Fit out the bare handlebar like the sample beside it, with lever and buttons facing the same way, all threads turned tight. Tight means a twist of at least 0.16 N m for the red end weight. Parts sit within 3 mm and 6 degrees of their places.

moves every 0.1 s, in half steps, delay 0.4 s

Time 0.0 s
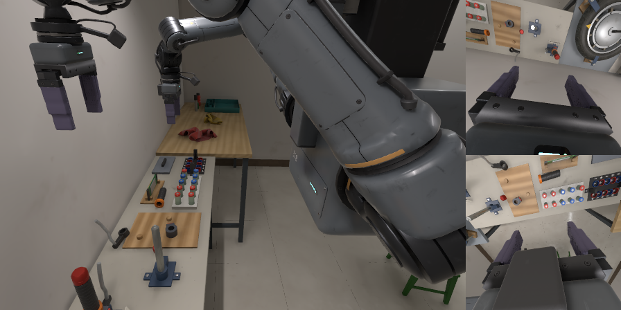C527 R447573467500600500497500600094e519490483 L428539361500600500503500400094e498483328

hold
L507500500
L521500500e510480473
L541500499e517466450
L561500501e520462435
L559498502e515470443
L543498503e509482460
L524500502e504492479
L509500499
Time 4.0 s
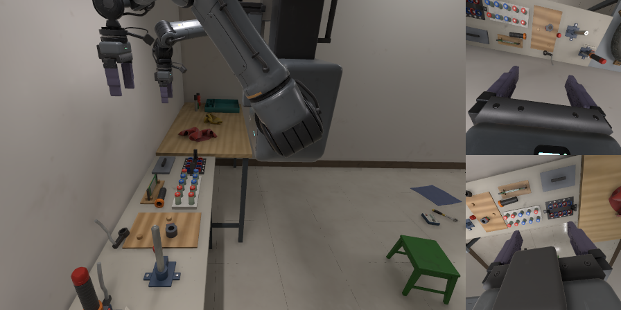C527 R424573536500600500497500600094e497490551 L419542430499600501502501400094e479475379

L473616470507504517500e451568429
L471614471507504517492e457570435
L470614469508504518500e464574442
L470614469508504518491e468582445
L472614468506504518500
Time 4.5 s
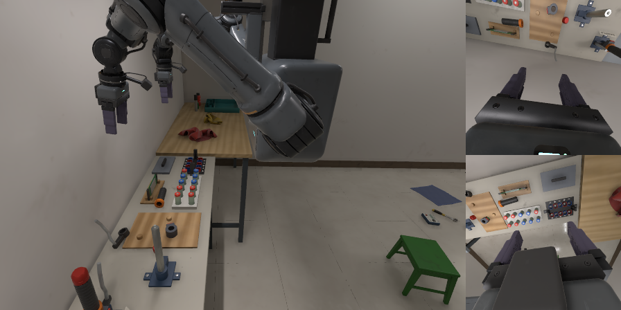C527 R424573535500600500497500600094e497490552 L413570423485599507499507400067e467486359

L470614469506504518492e477586453
L471614471507504517500e480604449
L472614468507504517492
L472608468506504518500
L472600472505502516500e501588467
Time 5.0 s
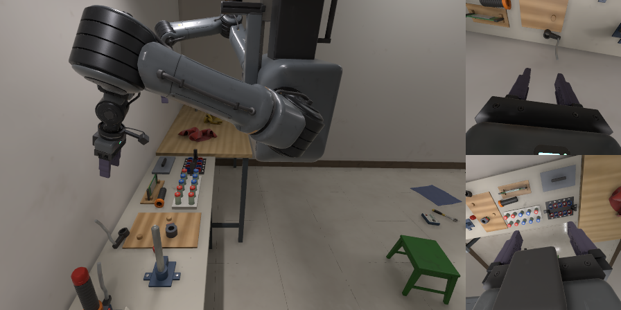C527 R424573535500600500497500600094e497490552 L405599415471595514494512401050e457507344

L479576480504502511500e506574471
L487548486502502508500e503544485
L491520493e501516495
Re502502499 L496506498501500502497e501502497
L500500500501500502500
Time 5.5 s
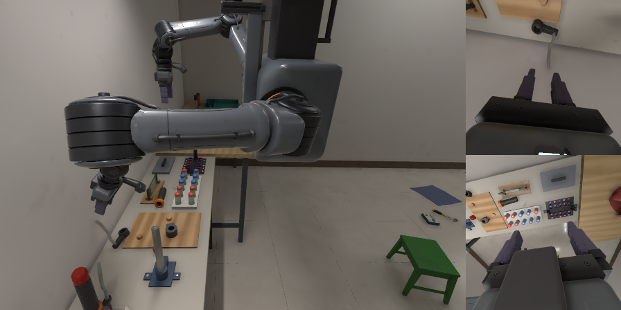C527 R424573536500600500497500600094e497490552 L397632406457588520488517402034e454534332

hold
L498496501
hold
hold
hold
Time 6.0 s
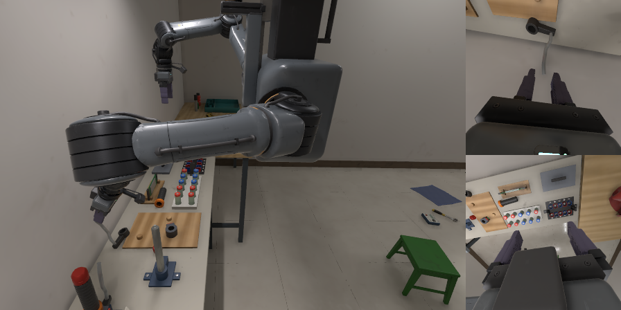C527 R424573535500600500497500600094e497490552 L396636405455586522487518402032e455539330

L498510501
L496524505499500503500
L492542510
L489556513500498504500
L488558514e490536522
L488556512499500503500e490532527
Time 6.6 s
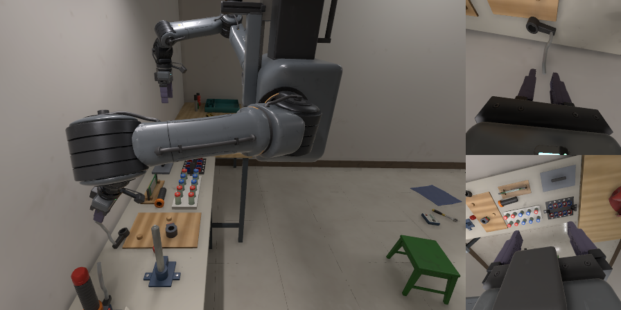C527 R424573535500600500497500600094e497490551 L396636405455586522487518402031e455540330

L489546509e493526520
L492534507
L494520506
L498510501
L500504500
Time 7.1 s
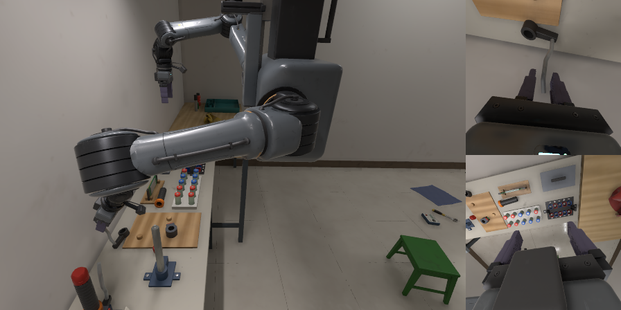C527 R424573536500600500497500600094e497490551 L393651408452585521487517402031e452549336

hold
hold
L500498500501500502469
hold
hold
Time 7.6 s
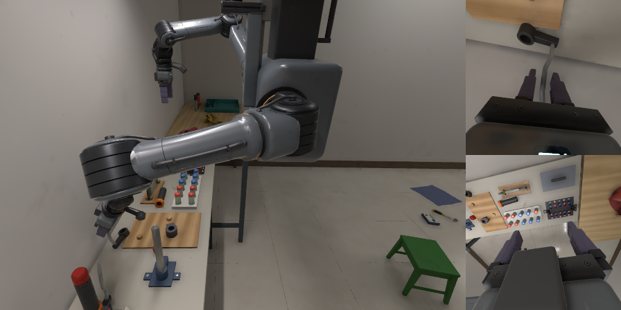C527 R424573535500600500497500600094e497490551 L391656409452585521487517402031e452553339

hold
hold
hold
hold
hold
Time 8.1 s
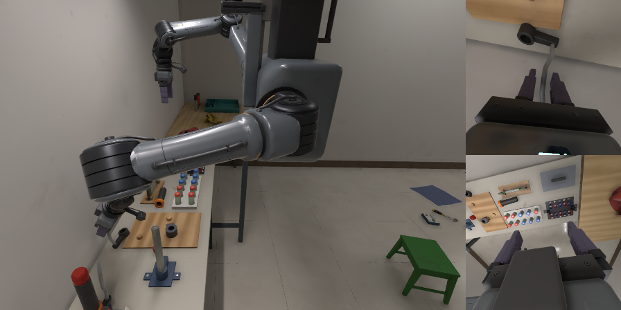C527 R424573535500600500497500600094e497490551 L391656409451585521487517402031e452553338

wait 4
L502490496
L508476493497502499500
L515454489494510497500
L522440487487522494500e503444489
L533438485477540488500e498430497
